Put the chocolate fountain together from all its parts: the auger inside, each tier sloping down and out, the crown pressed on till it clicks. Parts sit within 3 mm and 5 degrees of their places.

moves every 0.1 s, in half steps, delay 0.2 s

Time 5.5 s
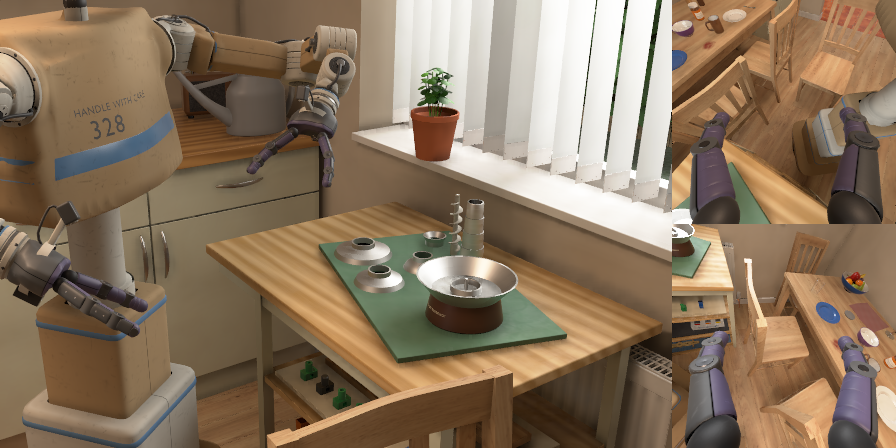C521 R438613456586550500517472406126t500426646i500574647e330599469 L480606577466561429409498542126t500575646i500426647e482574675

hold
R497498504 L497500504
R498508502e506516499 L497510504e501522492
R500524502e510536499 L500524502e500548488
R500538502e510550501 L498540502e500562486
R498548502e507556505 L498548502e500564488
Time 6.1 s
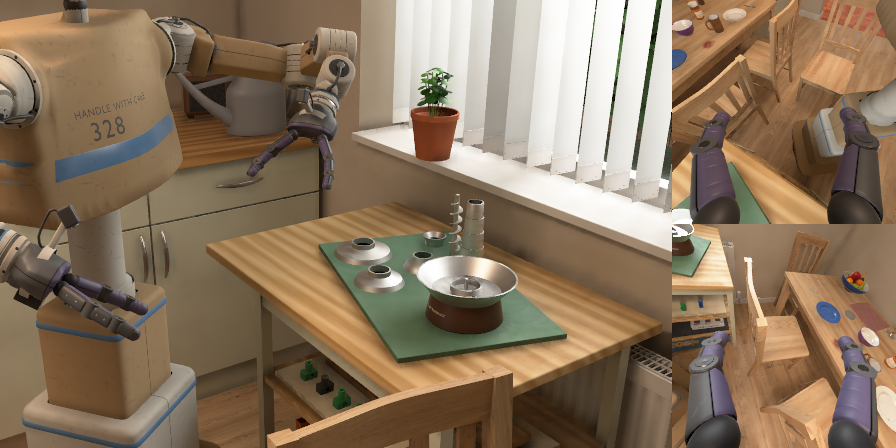C521 R438616456587550501517472406126t500426646i500574647e331603470 L480609577466561429409498542126t500575646i500426647e482579674

R497548504e507554505 L498548502e499562490
R497542504e506550501 L498542502e499556490
R497536504e507546497 L497536504e501552490
R498524502e507538491 L497526504e504546488
R500508502 L498510502e501526490
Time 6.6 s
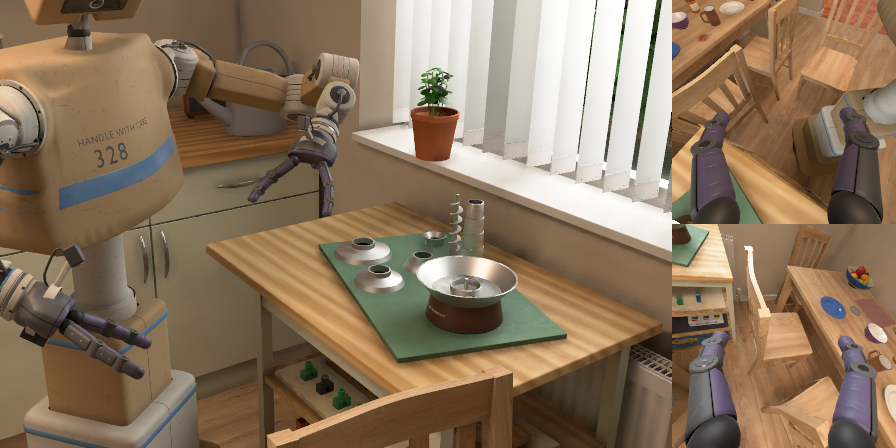C521 R438629456586550501517472406126t500426646i500574647e333617471 L480622577466561429409498542126t500575646i500426647e482595672

hold
L500496502
hold
hold
L511502510496506487500t500493500i500507500e501490510
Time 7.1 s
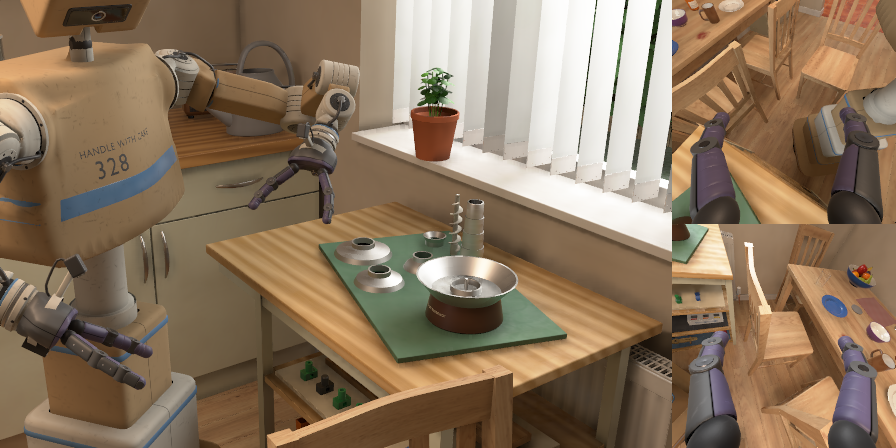C521 R438630456587550501517472406126t500426646i500574647e333619470 L480623577466561429409498542126t500575646i500426647e482599671

L528508518492512471500t500488500i500512500e498478526
L545514527490518454500t500489500i500511500e497464536
L555518536490524442500t500491500i500511500e494456544
L559520543491528438500t500494500i500511500e492464539
L562522547493530436500t500495500i500511500
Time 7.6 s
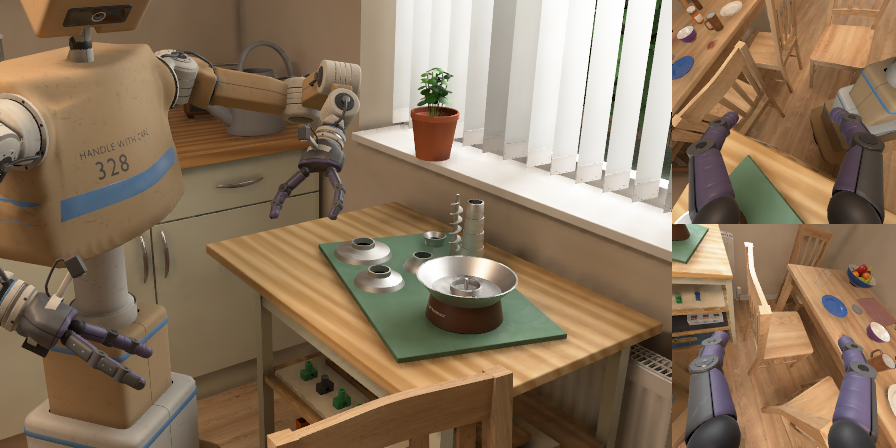C521 R439630456587550501517472406126t500426646i500574647e333619470 L489626582476566429419527552105t500561646i500440647e481592678

L560522549497534435500t500495500i500511500
L557520551503534436500t500493500i500511500
L553520552507536436500t500492500i500511500
L551520556509538437500t500492500i500511500
L548520557513540439500t500492500i500512500
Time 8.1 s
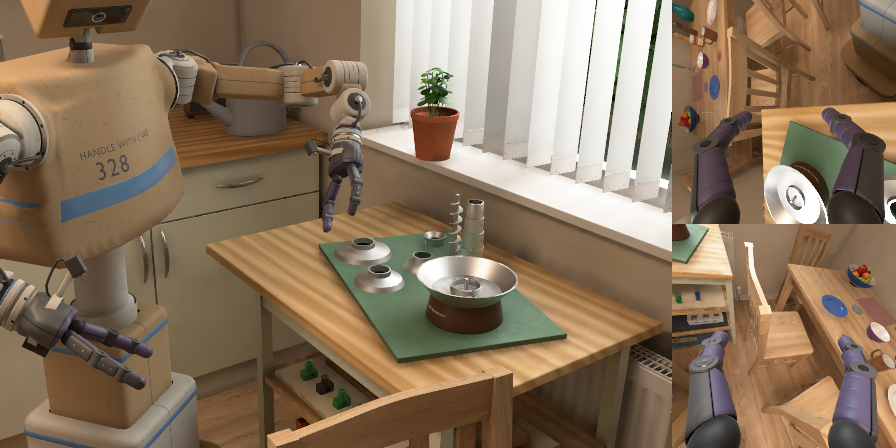C521 R439630456586550501517472406126t500426646i500574647e333619470 L506633595495574433467563571077t500551646i500457647e478587686

L548518559516540442500t500492500i500512500
L546516559518542444500t500492500i500512500
L544516563522544445500t500489500i500506500
L540514560524544447500t500488500i500505500
L540514562527544449500t500488500
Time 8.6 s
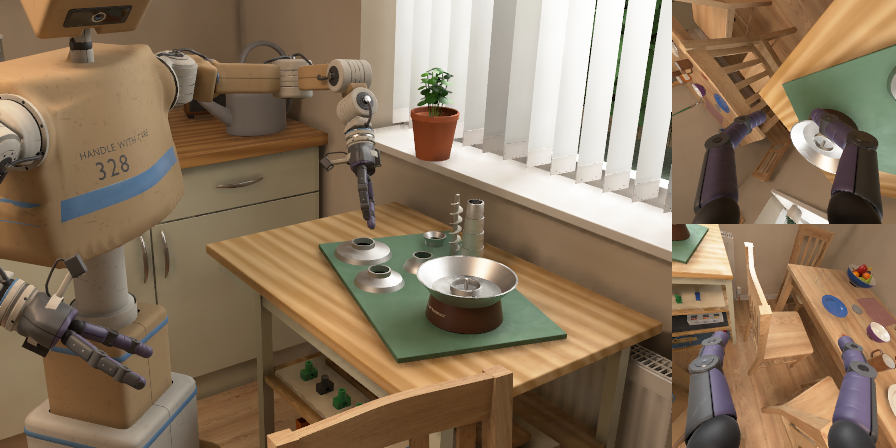C521 R439630456586550501517472406126t500426646i500574647e333619470 L520638611513581443530552580047t500537647i500473647e475584691

L537514566531546452500t500493498i500513496
L535512564533546454500t500496500i500501500
L533512563534548456500t500499500
L533510565536548459500
L531508565538548461500
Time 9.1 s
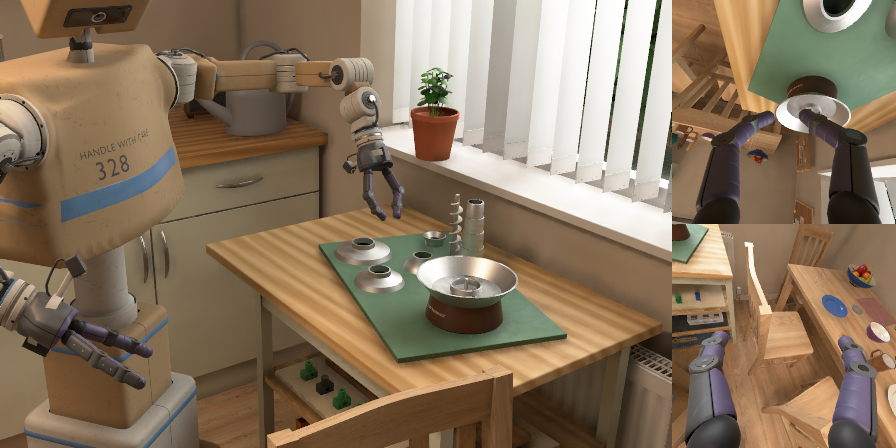C521 R439630456586550501517472406126t500426646i500574647e333619470 L530643629528586458576507564030t500525646i500478646e472582695

L529508567542550463500
L527506564543548468500
L527504562545548470500
L527504562546548472500
L527502564548548473500
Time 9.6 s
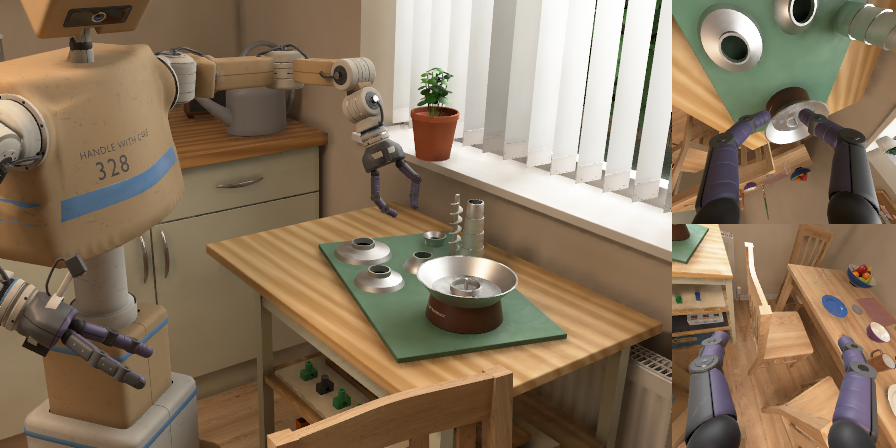C521 R439630456586550501517472406126t500426646i500574647e333619470 L539645647540588476591464518032t500525646i500476647e470580698

L525500562550548475500
L524498560551548479500
L526496560553546481500
L526496558555544482500
L525494554555544484500
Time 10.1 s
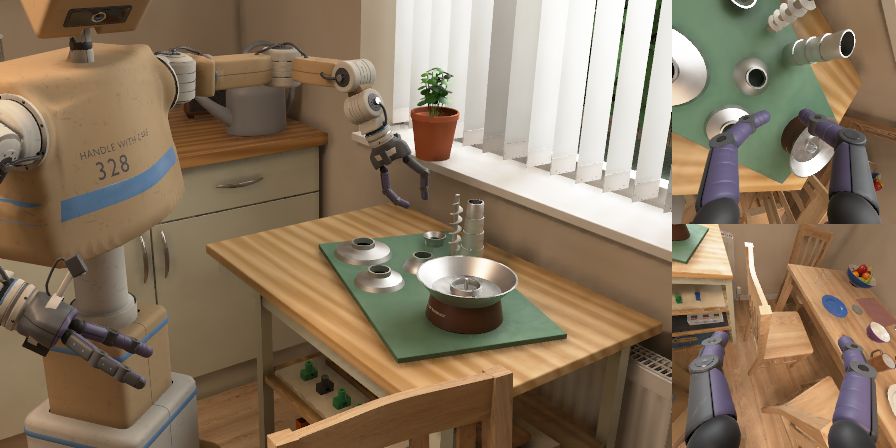C521 R439630456586550501517472406126t500426646i500574647e333619470 L547646664552585496577451458032t500525646i500476647e469579700

L525492552557544486500
L527490548559542486500
L528490544559538486500
L525490534552532487500e502498500
L521490525544526488500e502496502
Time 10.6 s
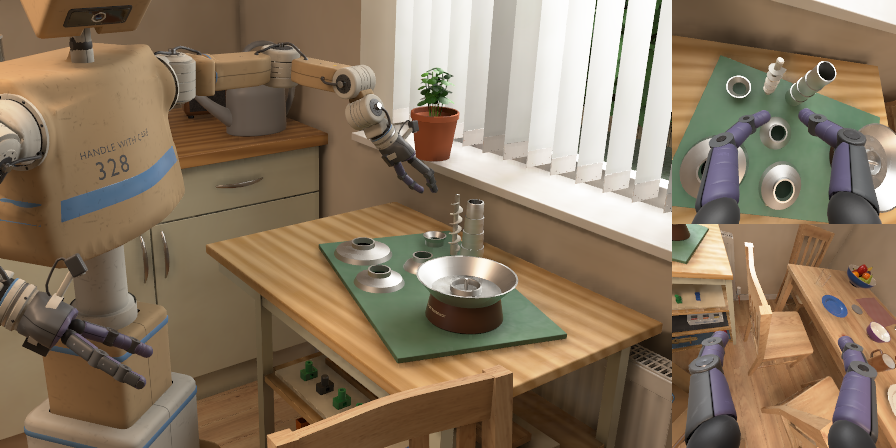C521 R439630456586550501517472406126t500426646i500574647e333619470 L555644678564575516546479414032t500525646i500476647e468579700

L516488516532520488500
L509492509521512493500
L503496505511506495500
hold
L498496500
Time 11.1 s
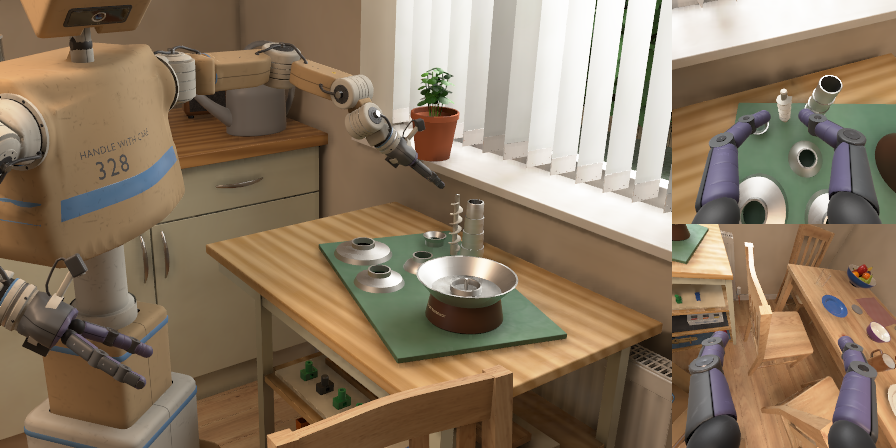C521 R439630456586550501517472406126t500426646i500574647e333619470 L559642682572565524531500405032t500525646i500476647e468579701

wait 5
L496496499
hold
hold
L498496500
hold
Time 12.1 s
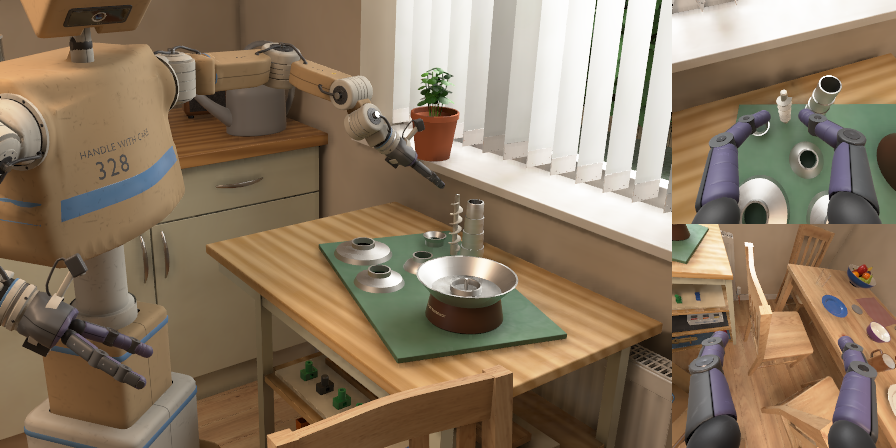C521 R439630456586550501517472406126t500426646i500574647e333619470 L559642682573564524531500405032t500525646i500476647e467579701

L500498500t500499500i500501500
L511508506t500496499i500506498
L525518510t500497500i500502500
L536528513t500497499i500505498
L542532514t500501500i500499500
L538530514t500500501i500499501
L531524510t500497501i500502501
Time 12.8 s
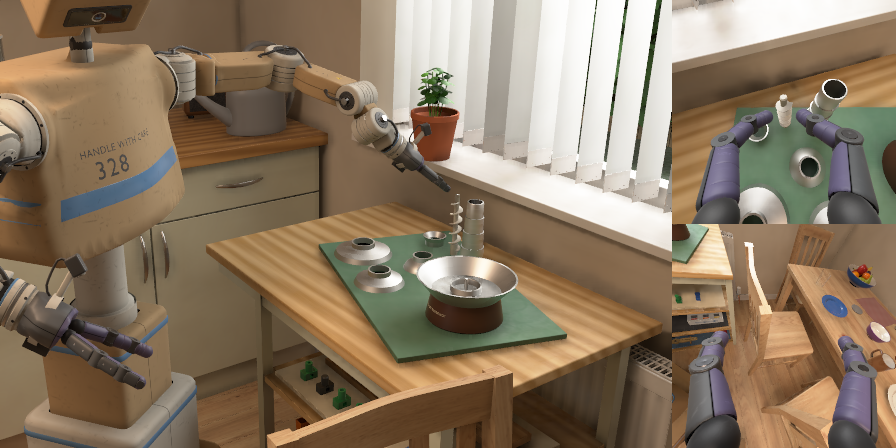C521 R439630456586550501517472406126t500426646i500574647e333619470 L566647684572565524531500405024t500522645i500481646e471582696

L521518507t500496500
L515512506t500494500i500505500
L505504505t500495500i500505500
Lt500495500i500505500
Lt500495500i500505500
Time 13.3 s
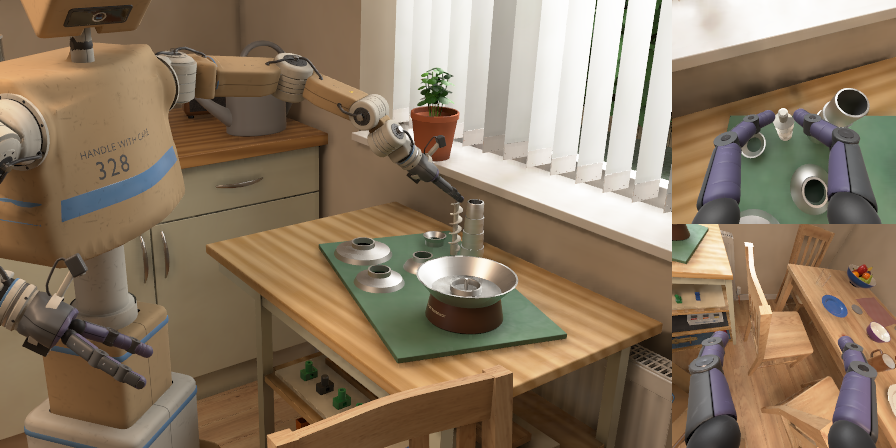C521 R439630456586550500517472406126t500426646i500574647e333619470 L573653687573565524531500405017t500517646i500483647e475585692

Lt500495500i500505500
Lt500499500i500501500
Lt500496498i500506497
Lt500493496i500512494
Lt500490495i500515493
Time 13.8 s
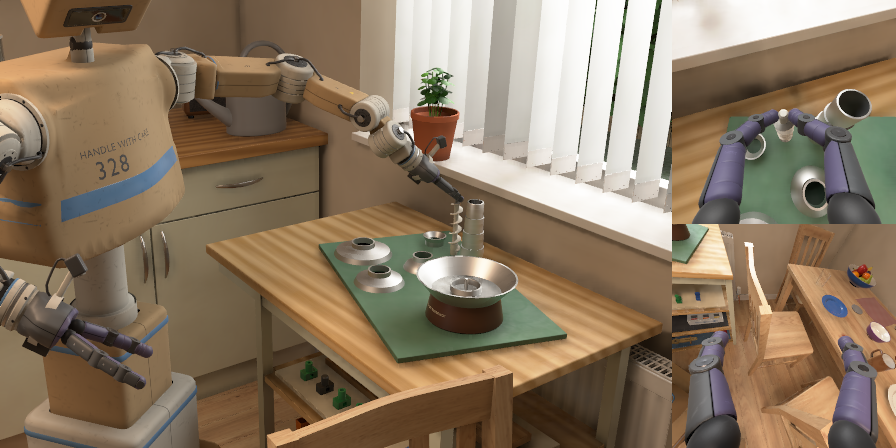C521 R439630456586550501517472406126t500426646i500574647e333619470 L573653687573564524531500405009t500513646i500487647e475585692

hold
hold
L498480500
L498460500
L495438495500504500500
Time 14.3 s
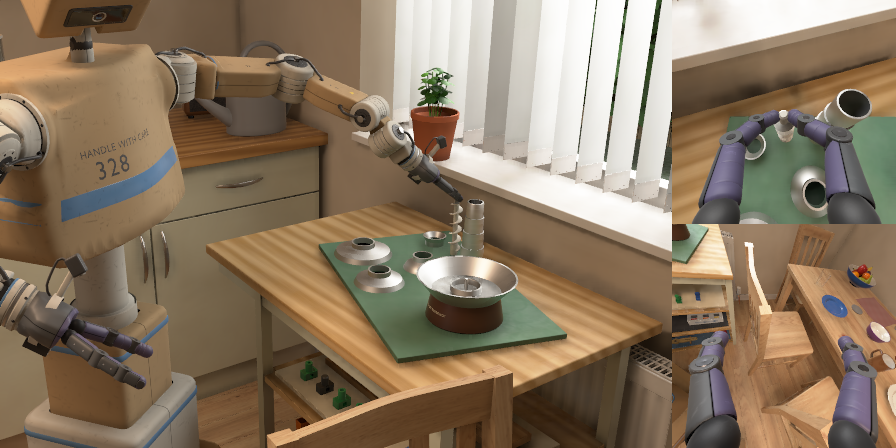C521 R439630456586550501517472406126t500426646i500574647e333619470 L573652687573564524531500405007t500512645i500488646e474584692

L490422486500508500500
L480414469500510500500
L473416450500514500500
L469426431500516500500
L469440421500518502500
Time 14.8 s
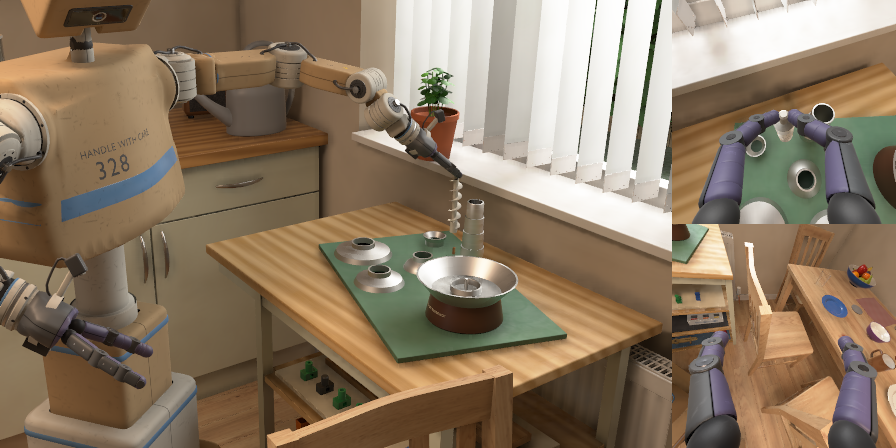C521 R439630456586550500517472406126t500426646i500574647e333619470 L569633680575564518523500403007t500512645i500488646e471576697

L470452411500520502500
L473464405500522500500
L478474402500522500500
L482482400500522502500
L488490397498522502500e526490461
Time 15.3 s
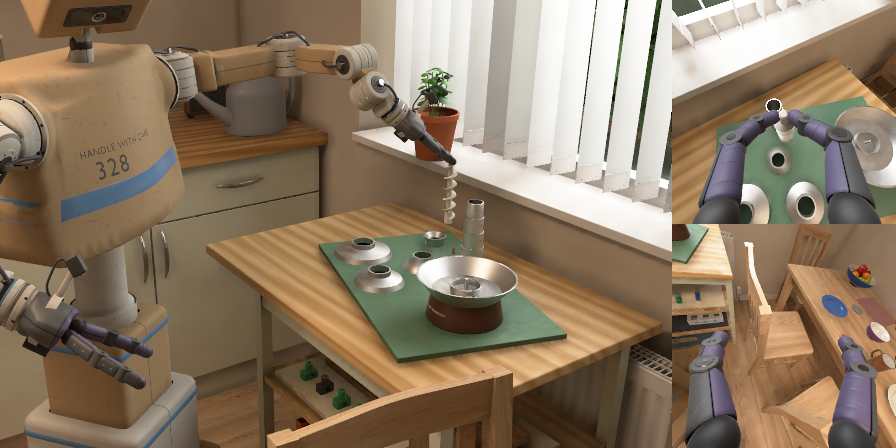C521 R439630456586550500517472406126t500426646i500574647e333619470 L563622656577564504505500400007t500512645i500488646e473572694

L493496396498524500500e530490458
L498504401500522500500
L502510399500520500500
L506514398498520500500
L509518406500518500500
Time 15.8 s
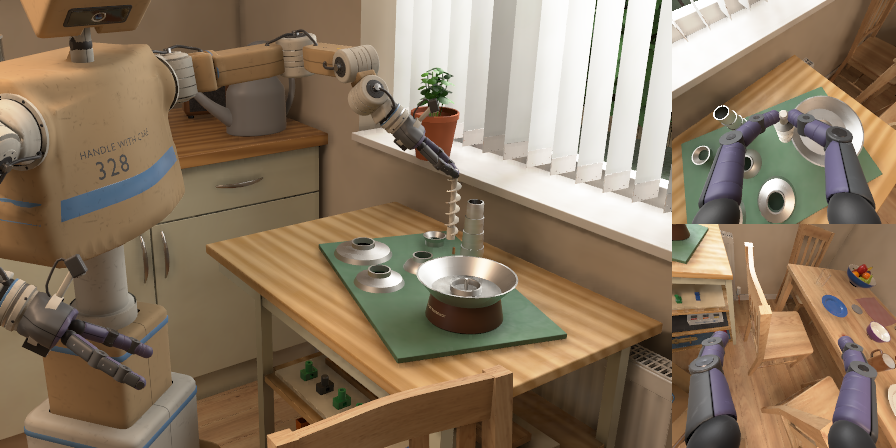C521 R439630456586550500517472406126t500426646i500574647e333619470 L562622627576564488485500401007t500512645i500488646e481571682

L510518417500514500500
L511516435498510500500
L508512455
L504506472
L500502488500502498500
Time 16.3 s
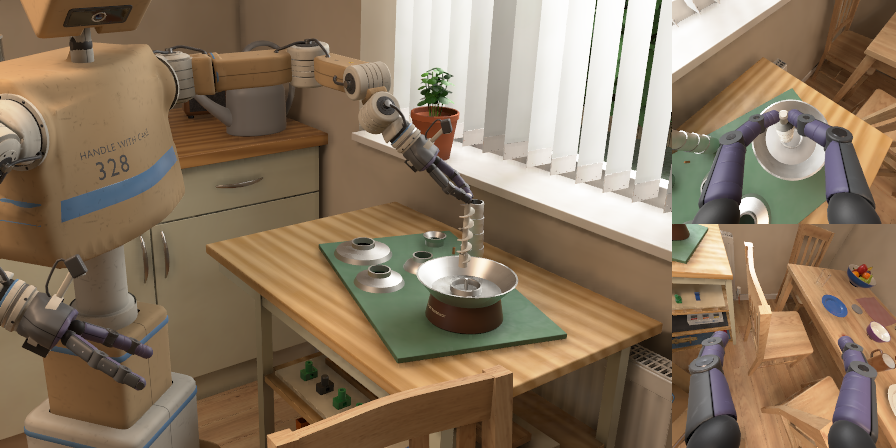C521 R439630456586550500517472406126t500426646i500574647e333619470 L566627607573565480474500403007t500512645i500488646e486573668

hold
hold
hold
hold
hold
R498496502
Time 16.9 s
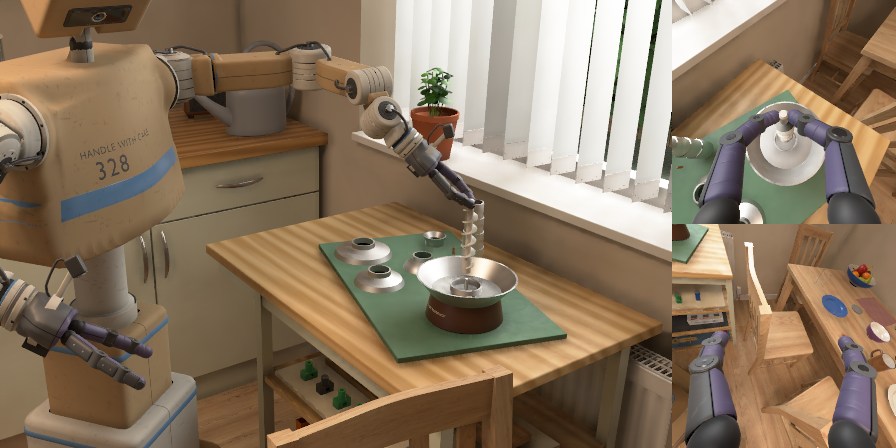C521 R439630456586550501517472406126t500426646i500574647e333619470 L566628605574564479473500404007t500512645i500488646e486574667

L499496504
hold
hold
L497498504
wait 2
L498502502
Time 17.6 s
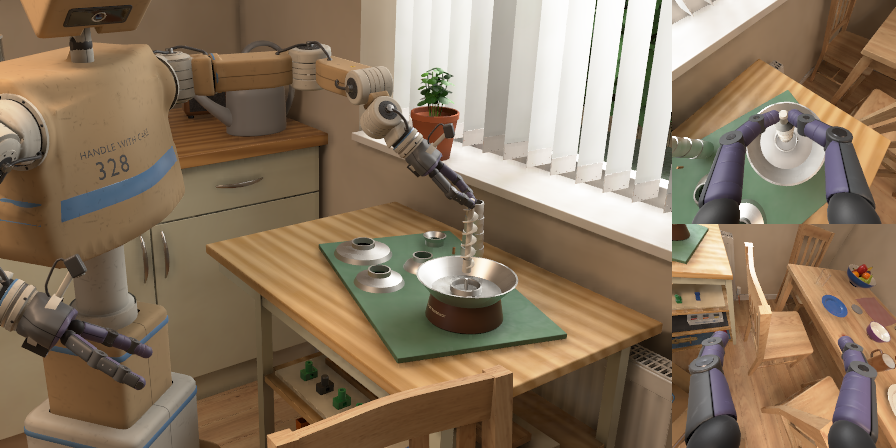C521 R438630456586550501517472406126t500426646i500574647e333619470 L566628605574564479473500404007t500512645i500488646e486574667

L500506502
L500508502
L500508502
L498508502
L498508502
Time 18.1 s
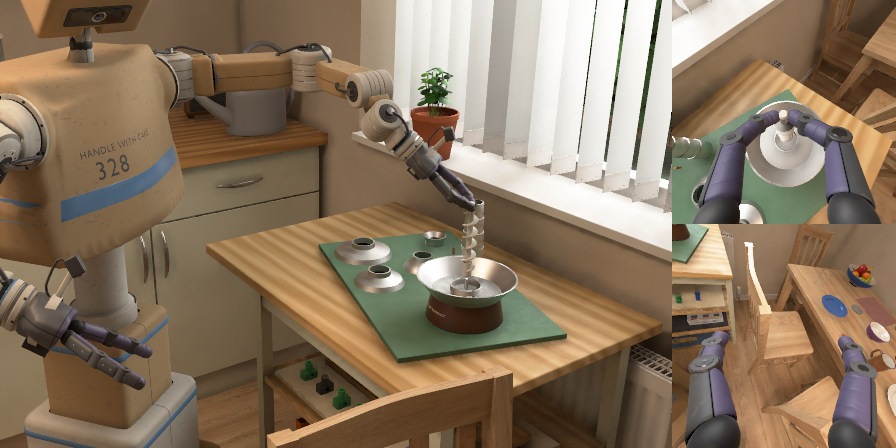C521 R438630456586550501517472406126t500426646i500574647e333619470 L566630605574564479473500404007t500512645i500488646e486575667

L498508502
L498508502
L498510502
L500510502
L500508502
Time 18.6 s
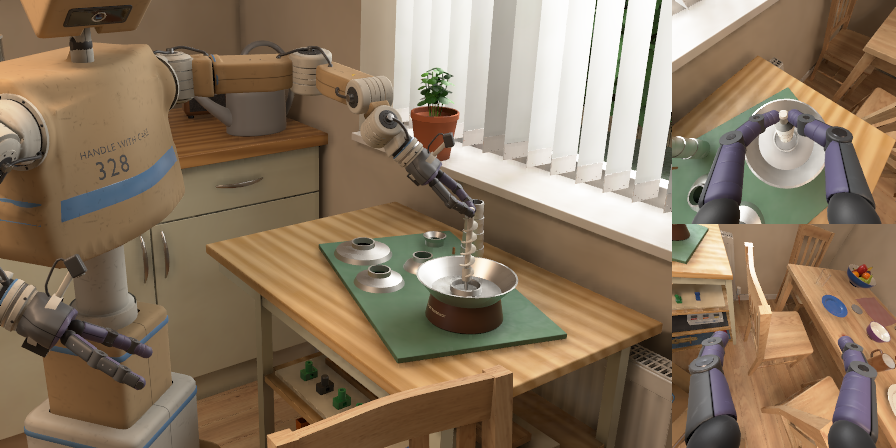C521 R438630456586550501517472406126t500426646i500574647e333619470 L566633605574564479473500404007t500512645i500488646e486576667

L498508502
L497508504
L497508504
L498508502
L498510502
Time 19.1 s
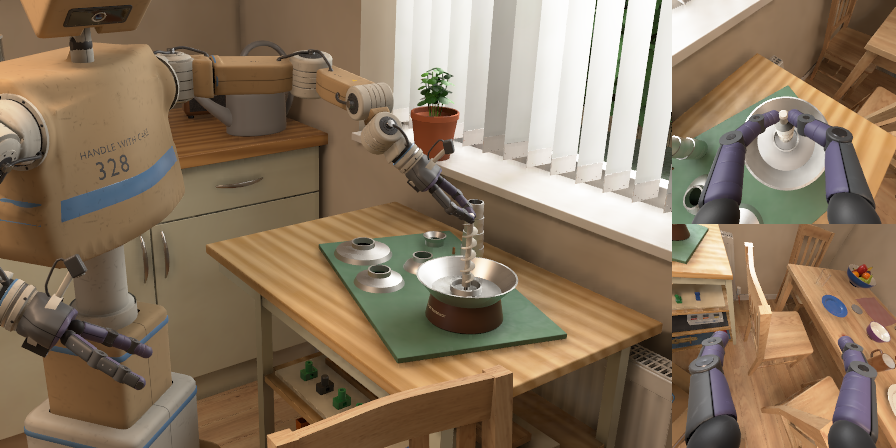C521 R438630456586550501517472406126t500426646i500574647e333619470 L566636605574564479473500404007t500512645i500488646e486578667

L498508502
L498506502
L498502502
hold
hold
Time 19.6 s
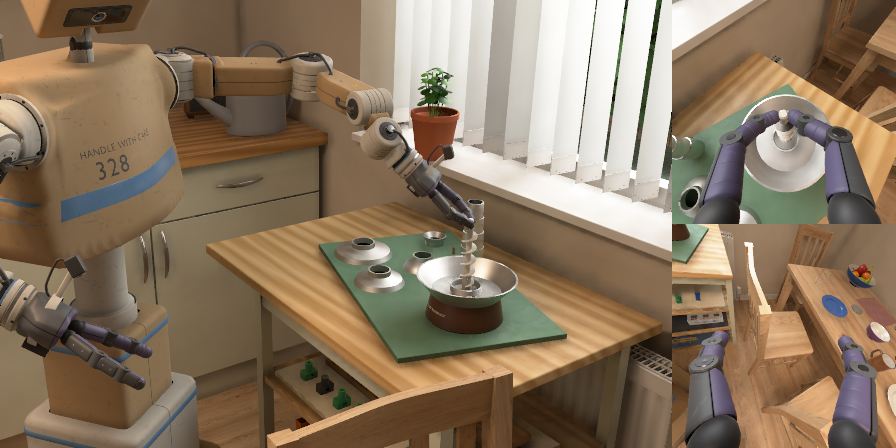C521 R438630456587550501517472406126t500426646i500574647e333619470 L566638605574564479473500404006t500512645i500488646e486579667

Lt500494498i500510496
Lt500498499i500504499
Lt500501500i500499500
Lt500503500i500497500
Lt500505500i500495500
Lt500508500i500492500
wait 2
